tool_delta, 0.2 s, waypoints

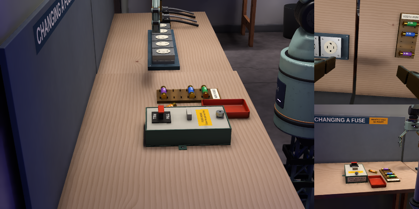R -7 523 1885, 0 100 0, -5 0 -100, 176. Camera 756, -1 43 90, 100 2 0

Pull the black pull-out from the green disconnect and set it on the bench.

R503545500500500519500
